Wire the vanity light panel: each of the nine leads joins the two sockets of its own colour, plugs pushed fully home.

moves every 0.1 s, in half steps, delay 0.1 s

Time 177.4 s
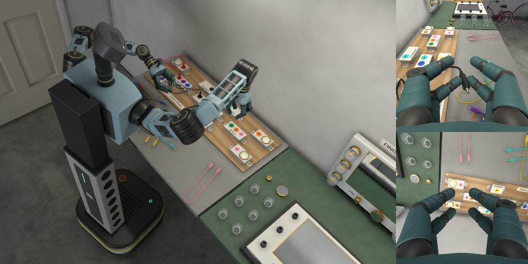C552 R558780495500600500422500563020t519482631i519518631m481518631r481482631e507740439 L488830572563538432427500432023t519520631i519480631m481493628r481516631e378801622

B493498533
B491497547
B489497558
B487497566
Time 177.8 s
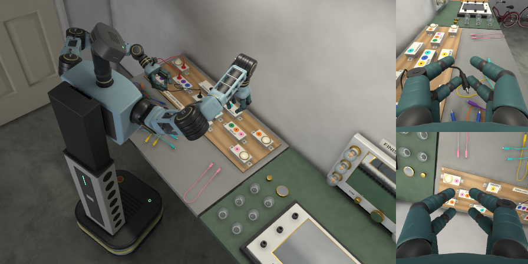C552 R558780505500600500417500556020t519482631i519518631m481518631r481482631e512740445 L481830576569538438433500426023t519520631i519480631m481493628r481516631e367801615

B486496572
B486496574
B486496573
B487497568
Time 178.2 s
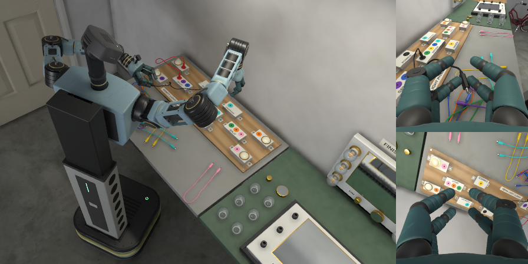C552 R552780528500600500407500538020t519482631i519518631m481518631r481482631e520740460 L462830582580538453450500414023t519520631i519480631m481493628r481516631e343801597

B488497561
B490497550
B493498537
B496499522
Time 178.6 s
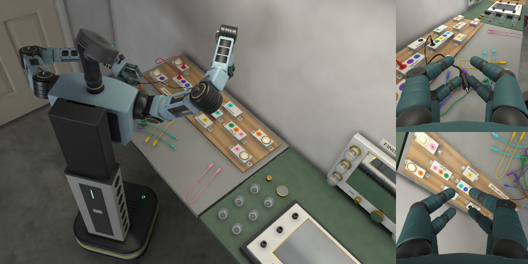C552 R544780547500600500402500520020t519482631i519518631m481518631r481482631e524740474 L445830583587537469466500406023t519520631i519480631m481493628r481516631e325801576

hold
hold
hold
hold
